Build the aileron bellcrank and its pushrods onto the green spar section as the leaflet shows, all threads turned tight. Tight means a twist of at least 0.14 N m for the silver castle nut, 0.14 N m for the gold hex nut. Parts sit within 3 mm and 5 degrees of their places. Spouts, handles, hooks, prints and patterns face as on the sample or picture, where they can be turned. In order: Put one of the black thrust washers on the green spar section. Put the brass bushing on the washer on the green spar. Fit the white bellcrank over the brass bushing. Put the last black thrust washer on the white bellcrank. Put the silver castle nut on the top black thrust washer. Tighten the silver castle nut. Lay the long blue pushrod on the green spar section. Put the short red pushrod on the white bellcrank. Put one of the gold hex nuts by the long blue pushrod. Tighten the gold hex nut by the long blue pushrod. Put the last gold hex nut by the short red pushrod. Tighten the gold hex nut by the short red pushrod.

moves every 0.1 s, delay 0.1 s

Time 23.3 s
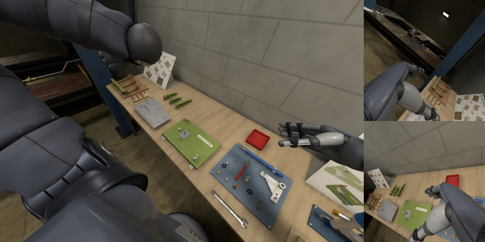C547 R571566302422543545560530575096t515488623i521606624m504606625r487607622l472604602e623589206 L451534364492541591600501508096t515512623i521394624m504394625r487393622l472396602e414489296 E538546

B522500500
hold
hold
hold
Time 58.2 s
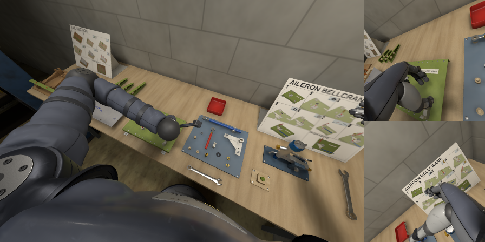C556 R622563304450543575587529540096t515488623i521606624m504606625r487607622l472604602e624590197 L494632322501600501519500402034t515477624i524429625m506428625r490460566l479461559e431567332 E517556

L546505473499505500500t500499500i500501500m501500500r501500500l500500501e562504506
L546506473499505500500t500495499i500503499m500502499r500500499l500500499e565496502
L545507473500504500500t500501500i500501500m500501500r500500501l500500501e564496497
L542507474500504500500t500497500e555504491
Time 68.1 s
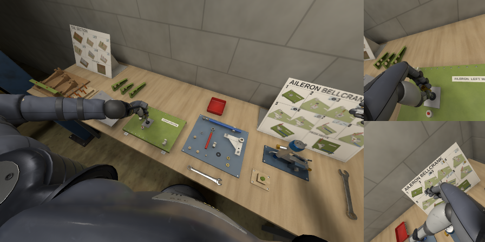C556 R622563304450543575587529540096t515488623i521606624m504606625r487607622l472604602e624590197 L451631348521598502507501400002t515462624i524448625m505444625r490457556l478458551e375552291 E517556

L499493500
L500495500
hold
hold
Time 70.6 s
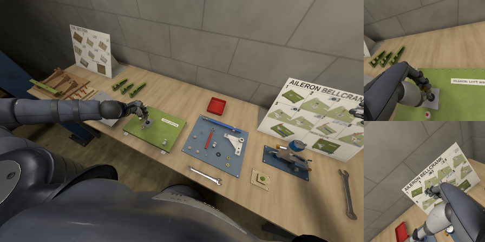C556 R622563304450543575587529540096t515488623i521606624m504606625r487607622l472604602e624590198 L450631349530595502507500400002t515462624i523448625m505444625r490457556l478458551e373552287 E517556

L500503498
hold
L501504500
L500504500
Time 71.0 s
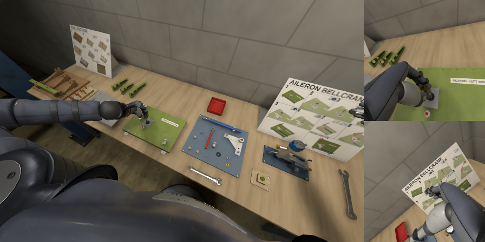C556 R622563304450543575587529540096t515488623i521606624m504606625r487607622l472604602e624590198 L450631348530595503507501400002t515462624i523448625m505444625r490457556l478458551e373552287 E517556

L499505500
L499506500t499491497i499503500
L499506500
L499506500
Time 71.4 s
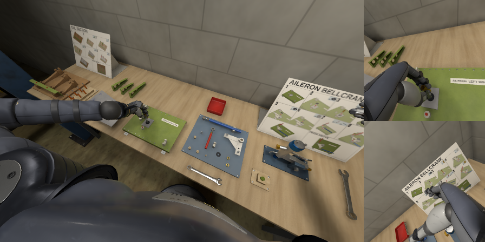C556 R622563304450543575587529540096t515488623i521606624m504606625r487607622l472604602e624590198 L451632349530595503507501400002t515462624i524447626m505444625r490457556l478458551e373552288 E517556

hold
Li499505498
hold
hold
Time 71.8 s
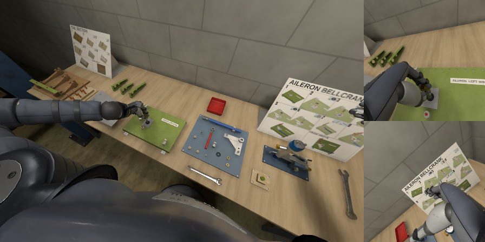C556 R622563304450543575587529540096t515488623i521606624m504606625r487607622l472604602e624590198 L451632349530595503507501400001t515462624i524448626m505444625r490457556l478458551e373552288 E517556

L498502500
L498498500
L499496500
L500495500
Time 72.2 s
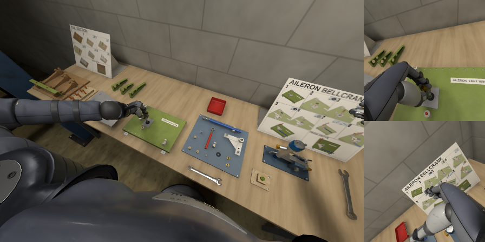C556 R622563304450543575587529540096t515488623i521606624m504606625r487607622l472604602e624590197 L450631348530595502507500400001t515462624i524448626m506444625r490457556l478458551e373552287 E517556

L501496500
hold
L500499500
hold
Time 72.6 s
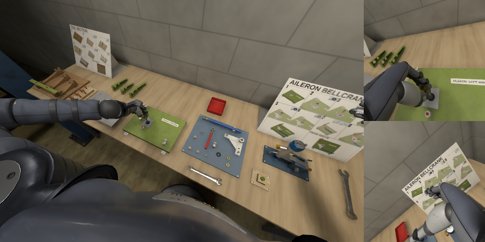C556 R622563304450543575587529540096t515488623i521606624m504606625r487607622l472604602e624590197 L450630348530595502507500400001t515462624i524448625m506443625r490457556l478458551e373552287 E517556

hold
L500501500500500503500
L501501500500500505500
L502501500501500506500
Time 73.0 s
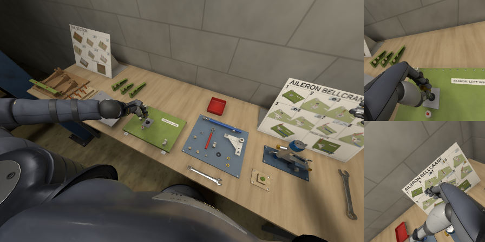C556 R622563304450543575587529540096t515488623i521606624m504606625r487607622l472604602e624590197 L450630348527596502507500400001t514462624i524448625m506443625r490457556l478458551e373552288 E517556

L501501500501500506500
L500502500t501491497
L501503500
L501503500
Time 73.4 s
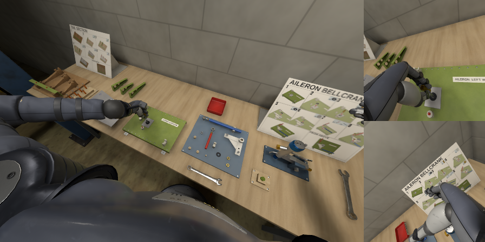C556 R622563304450543575587529540096t515488623i521606624m504606625r487607622l472604602e624590197 L450631348521598503507502400001t515462624i524448625m506443625r490457556l478458551e375552291 E517556

L501502501
L499501501
hold
L498500500
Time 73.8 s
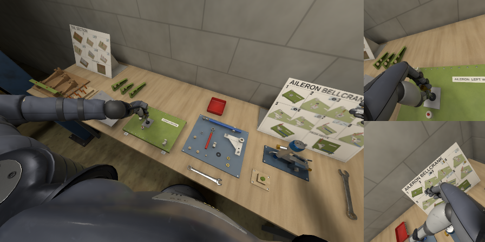C556 R622563304450543575587529540096t515488623i521606624m504606625r487607622l472604602e624590197 L450632349521598503507502400001t515462624i524448625m506443625r490457556l478458551e375552291 E517556

L498501499
L499501498
L501501498
L502501499
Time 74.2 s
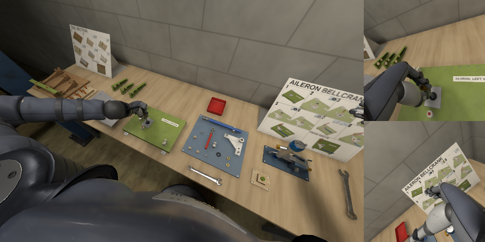C556 R622563304450543575587529540096t515488623i521606624m504606625r487607622l472604602e624590197 L450632348521598503507502400001t515462624i524448625m506443625r490457556l478458551e375552290 E517556

hold
L501502500
L500503501
L499504501
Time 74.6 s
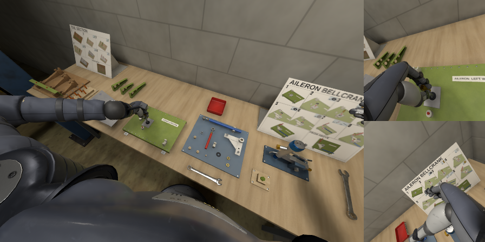C556 R622563304450543575587529540096t515488623i521606624m504606625r487607622l472604602e624590198 L451632348521598503507502400001t515462624i524448625m505443625r490457556l478458551e375552291 E517556

L499504500
hold
hold
L499501500
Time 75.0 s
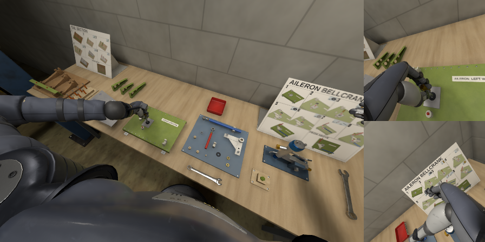C556 R622563304450543575587529540096t515488623i521606624m504606625r487607622l472604602e624590198 L451632349521598503506502400001t515462624i524448625m505443625r490457556l478458551e375553291 E517556

L499497500
L499495501
L500493501
hold
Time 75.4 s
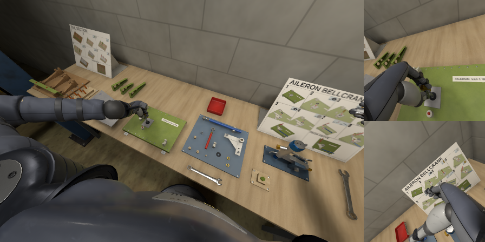C556 R622563304450543575587529540096t515488623i521606624m504606625r487607622l472604602e624590197 L450631348521598503507501400001t515462624i524448625m505443625r490457556l478458551e374552290 E517556

hold
hold
hold
L499501499
L499503498
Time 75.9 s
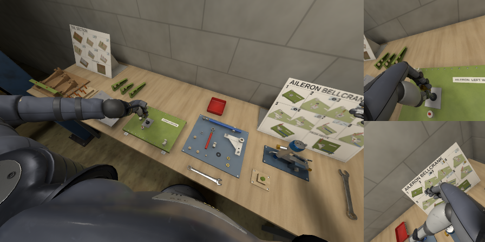C556 R622563304450543575587529540096t515488623i521606624m504606625r487607622l472604602e624590197 L450630348521598503507502400001t515462624i524448625m505443625r490457556l478458551e374552290 E517556

L499504498
L500503499
L501502501
hold
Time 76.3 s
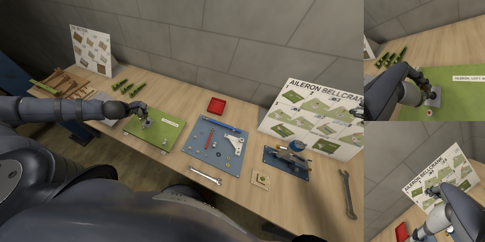C556 R622563304450543575587529540096t515488623i521606624m504606625r487607622l472604602e624590197 L450632348521598503507502400001t515462624i524448625m505443625r490457556l478458551e374552290 E517556

L500501501
L498501500
L498500499
L498500498
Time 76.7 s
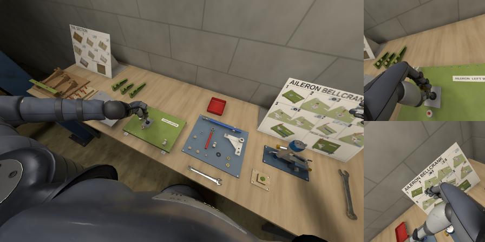C556 R622563304450543575587529540096t515488623i521606624m504606625r487607622l472604602e624590197 L450632348521598503507502400001t515462624i524448625m505443625r490457556l478458551e374552290 E517556

L500500498
hold
L502500500
L503501500
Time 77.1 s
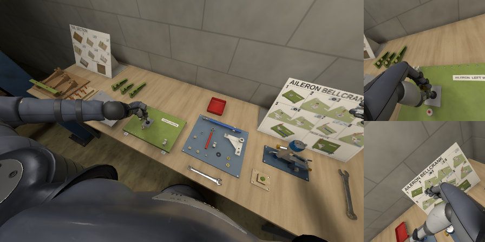C556 R622563304450543575587529540096t515488623i521606624m504606625r487607622l472604602e624590197 L450632348521598503507502400001t515462624i524448625m505443625r490457556l478458551e374553290 E517556

L501501501
L499502501
L499503501
L499504500
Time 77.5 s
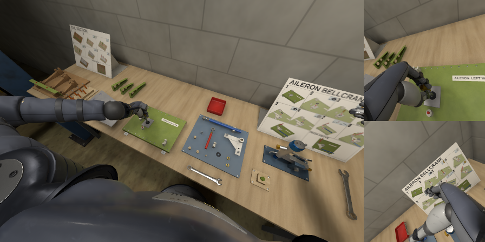C556 R622563304450543575587529540096t515488623i521606624m504606625r487607622l472604602e624590198 L450632348521598503507502400001t515462624i524448625m505443625r490457556l478458551e374553291 E517556

hold
hold
L499500500
L499496500
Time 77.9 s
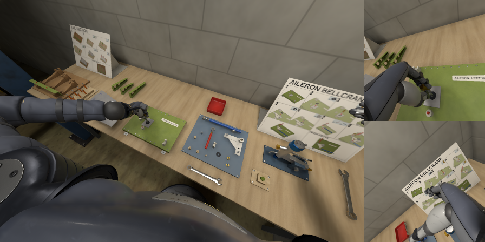C556 R622563304450543575587529540096t515488623i521606624m504606625r487607622l472604602e624590198 L450632348521598503507502400001t515462624i524448625m505443625r490457556l478458551e374553290 E517556

L499494500
L500493500
hold
L500498500
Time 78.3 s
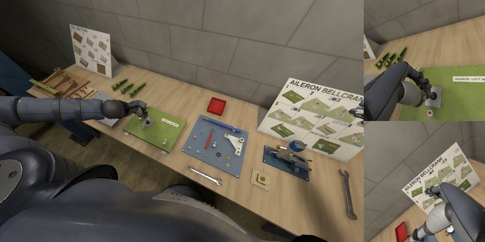C556 R622563304450543575587529540096t515488623i521606624m504606625r487607622l472604602e624590197 L450630348521598503507502400001t515462624i524448625m505443625r490457556l478458551e374552289 E517556

hold
hold
L500502501500500501500
L500504502
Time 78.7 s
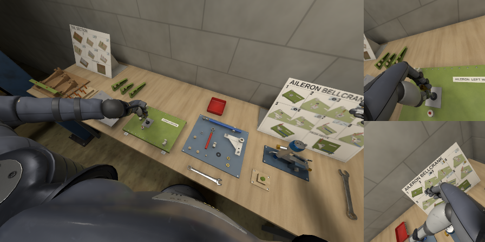C556 R622563304450543575587529540096t515488623i521606624m504606625r487607622l472604602e624590197 L450630348521598503507502400001t515462624i524448625m505443625r490457556l478458551e374552290 E517556

L500505501
L500504500
L501502500
L501501501e502497505
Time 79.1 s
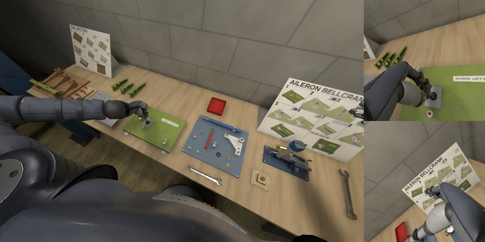C556 R622563304450543575587529540096t515488623i521606624m504606625r487607622l472604602e624590197 L450632348520598503507502400001t515462624i524448625m505443625r490457556l478458551e375553291 E517556

L500500501
L498500501
hold
L498500498
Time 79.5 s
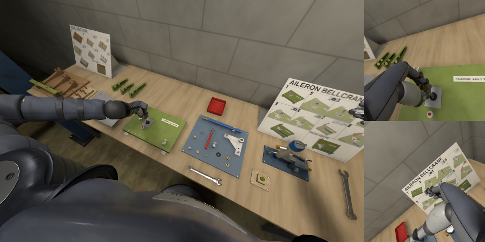C556 R622563304450543575587529540096t515488623i521606624m504606625r487607622l472604602e624590197 L450632349520598503507502400001t515462624i524448625m505443625r490457556l478458551e375552291 E517556

L500500498
L501500498
L502500499
L502501500
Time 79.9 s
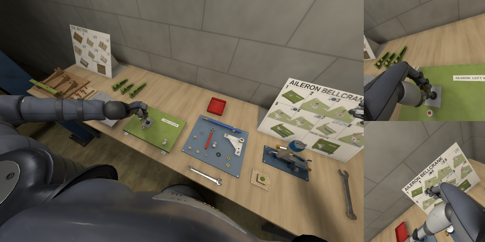C556 R622563304450543575587529540096t515488623i521606624m504606625r487607622l472604602e624590197 L450632348520598503507502400001t515462624i524448625m505443625r490457556l478458551e375552291 E517556

L501502501
L499502501
L499503501
hold
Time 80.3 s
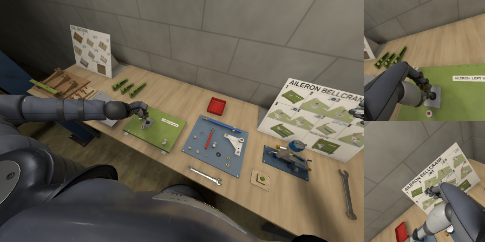C556 R622563304450543575587529540096t515488623i521606624m504606625r487607622l472604602e624590198 L450633349520598503507502400001t515462624i524448625m505443625r490457556l478458551e375552292 E517556

L499503500
Lt500492498i498504498
hold
hold
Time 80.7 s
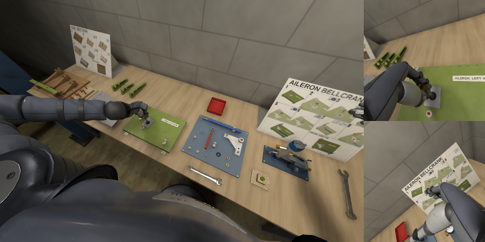C556 R622563304450543575587529540096t515488623i521606624m504606625r487607622l472604602e624590198 L450633349520598503507502400001t515462624i523448625m505443625r490457556l478458551e375552292 E517556

L499500500
L499497500
L499494501
L500493500
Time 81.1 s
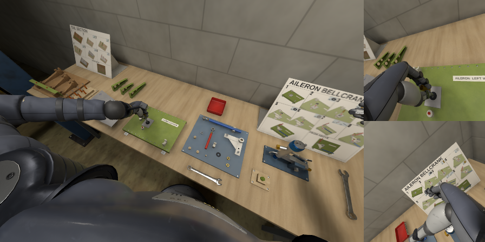C556 R622563304450543575587529540096t515488623i521606624m504606625r487607622l472604602e624590197 L450631348520598503507502400001t515462624i523448625m505443625r490457556l478458551e375552291 E517556

L500495499
hold
hold
L500500501
hold
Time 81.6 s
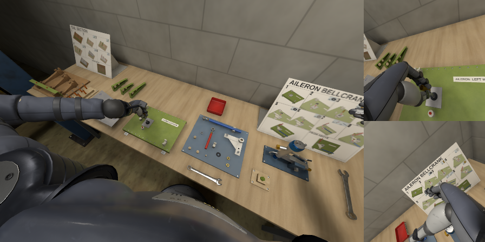C556 R622563304450543575587529540096t515488623i521606624m504606625r487607622l472604602e624590197 L450630348520598503507502400001t515462624i523448625m505443625r490457556l478458551e374552290 E517556

hold
L502502499
L503505498
L502506498
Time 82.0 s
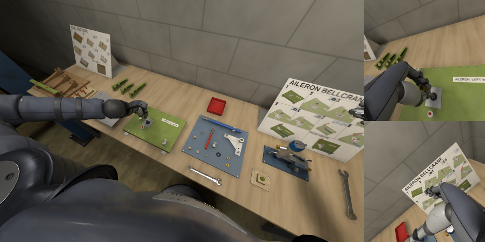C556 R622563304450543575587529540096t515488623i521606624m504606625r487607622l472604602e624590197 L451631348520598503507502400001t515462624i523448625m505443625r490457556l478458551e375552291 E517556

L500504499
L500502501
hold
hold
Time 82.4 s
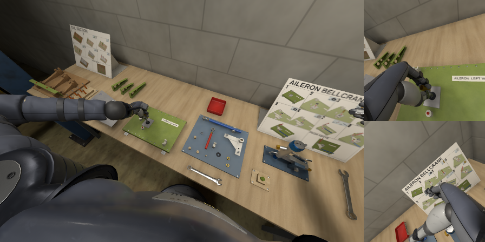C556 R622563304450543575587529540096t515488623i521606624m504606625r487607622l472604602e624590197 L451632348520598503507502400001t515462624i523448625m505443625r490457556l478458551e375552292 E517556

L499500501
L498501500
L498501499
L500501498
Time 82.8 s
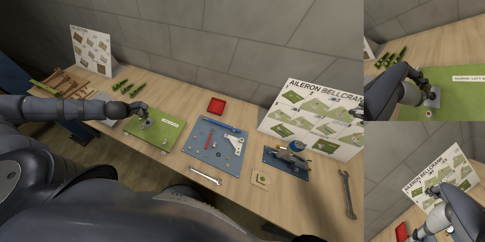C556 R622563304450543575587529540096t515488623i521606624m504606625r487607622l472604602e624590197 L450632348520598503507502400001t515462624i523448625m505443625r490457556l478458551e375552291 E517556

L501501498
hold
L502501500500500499500
L501502500
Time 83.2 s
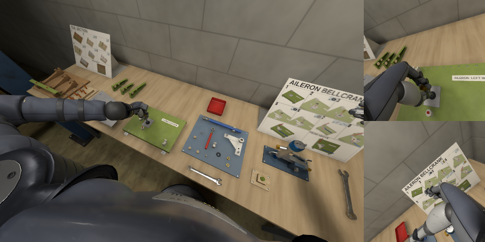C556 R622563304450543575587529540096t515488623i521606624m504606625r487607622l472604602e624590197 L451632348521598503507502400001t515462624i523448625m505443625r490457556l478458551e375552291 E517556

L499503500
L499504501t501492497i499503499
L499504501
L499504500
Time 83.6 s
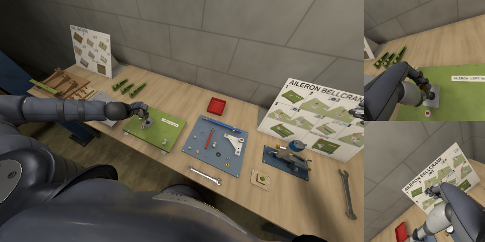C556 R622563304450543575587529540096t515488623i521606624m504606625r487607622l472604602e624590198 L451633348521598504507502400001t515462624i523448625m505443625r490457556l478458551e375553292 E517556

L499504500
hold
hold
L499500500
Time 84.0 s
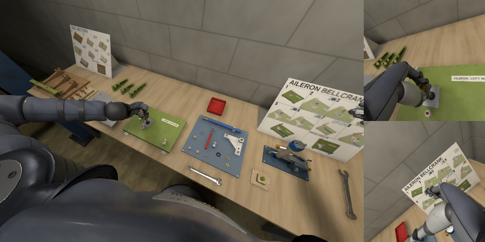C556 R622563304450543575587529540096t515488623i521606624m504606625r487607622l472604602e624590198 L451633348521598504507502400001t515462624i523448625m505443625r490457556l478458551e375553292 E517556

L499497500
L499495500
L500493500
hold
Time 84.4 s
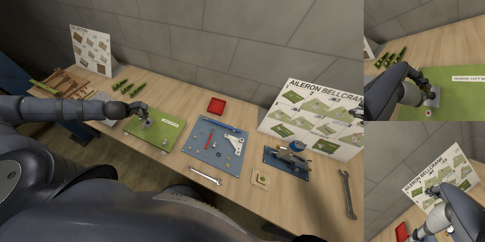C556 R622563304450543575587529540096t515488623i521606624m504606625r487607622l472604602e624590197 L451631348521598503507502400001t515462624i523448625m505443625r490457556l478458551e375552290 E517556

L500498500
hold
hold
L500500501500500502500
L500500500501499504500
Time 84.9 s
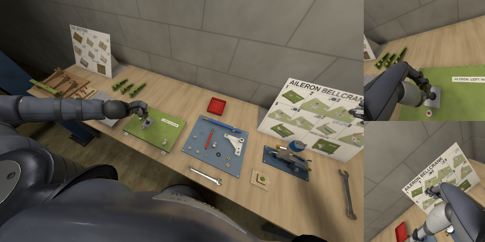C556 R622563304450543575587529540096t515488623i521606624m504606625r487607622l472604602e624590197 L451631348521598503507502400001t515462624i523448625m505443625r490457556l478458551e375552291 E517556

L501500500502499507500
L501502499503500509500
L501502499503500509500
L501502499503499509500
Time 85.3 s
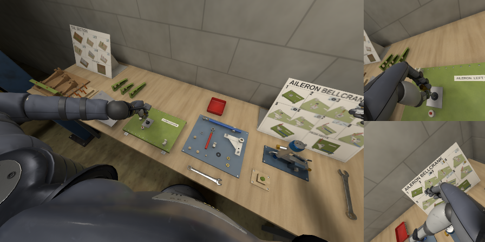C556 R622563304450543575587529540096t515488623i521606624m504606625r487607622l472604602e624590197 L450631348510599507507506400001t515462624i523448625m505443625r490457556l478458551e377553296 E517556

L501501499502500507500
L501501500501500505500
Le503497506
hold
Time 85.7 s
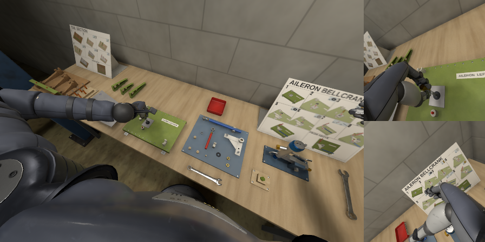C556 R622563304450543575587529540096t515488623i521606624m504606625r487607622l472604602e624590197 L451632348501600509507509401001t515462624i523448625m505443625r490457556l478458551e380553300 E517556

hold
hold
L499502499
L498503499500500499500
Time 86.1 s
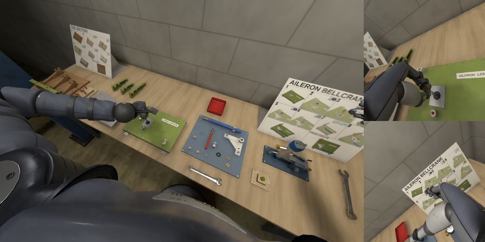C556 R622563304450543575587529540096t515488623i521606624m504606625r487607622l472604602e624590197 L450632348501600509507509401001t515462624i523448625m505443625r490457556l478458551e380552300 E517556

L499504500
L500503500
L501502501
L501501501
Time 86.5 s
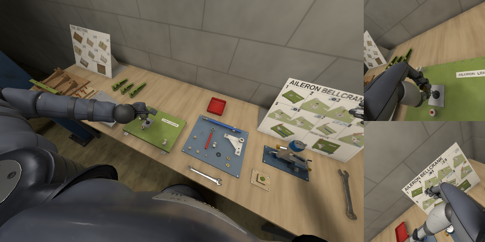C556 R622563304450543575587529540096t515488623i521606624m504606625r487607622l472604602e624590197 L450633348502600509507509401001t515462624i523448625m505443625r490457556l478458551e380553300 E517556

L500500501
L499500500
L498500499
hold
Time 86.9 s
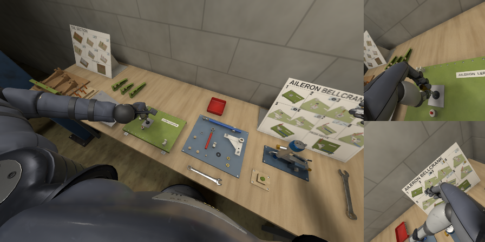C556 R622563304450543575587529540096t515488623i521606624m504606625r487607622l472604602e624590197 L450633348502600509507509401001t515462624i523448625m505443625r490457556l478458551e380553300 E517556

L499501498
L500501498
L501501499t500494498i499503499
L502501500t500496499i500502499m501505498
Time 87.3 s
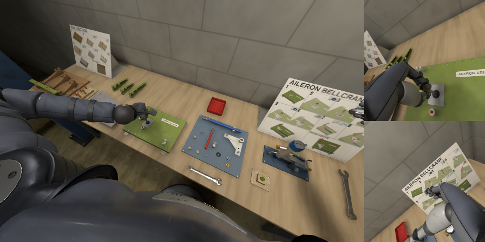C556 R622563304450543575587529540096t515488623i521606624m504606625r487607622l472604602e624590197 L450634347502600509507509401001t515462624i523448625m505443625r490457556l478458551e380553300 E517556

L501501500r500500501l500500501
L500501500
L500502500t500494498
L500502500
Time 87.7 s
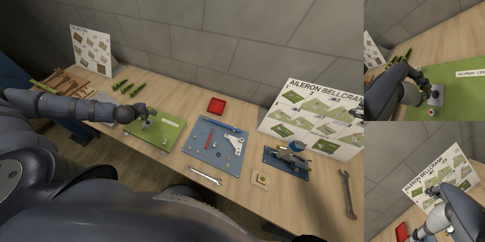C556 R622563304450543575587529540096t515488623i521606624m504606625r487607622l472604602e624590197 L450634348502600509507509401002t515463624i524448625m506443625r490457557l478458552e380553300 E517556

hold
Lm500506497
L500500500
Lt500494498r500500499
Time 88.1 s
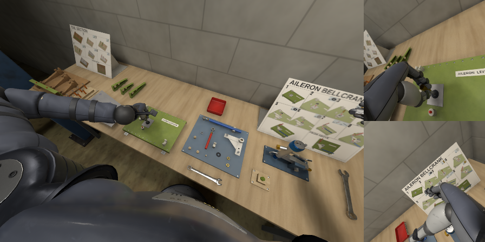C556 R622563304450543575587529540096t515488623i521606624m504606625r487607622l472604602e624590197 L450635348502600509507509401002t515462624i524448625m507442625r490457557l478458552e380553300 E517556

L500501500t501493498i499502499
L500504500m499507497l501500499
L500508500
L500510500i499503499
L500511500t501492497e502507502
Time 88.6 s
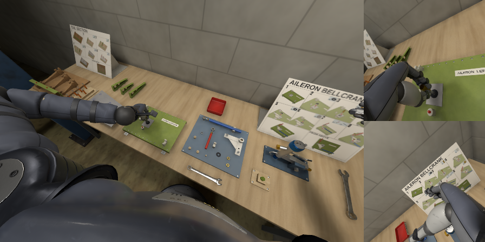C556 R622563304450543575587529540096t515488623i521606624m504606625r487607622l472604602e624590197 L450637348502600509507509401001t515462624i524448625m506443625r490457556l478458551e381554301 E517556

L500511500
L500511500
L500510500
L500508500
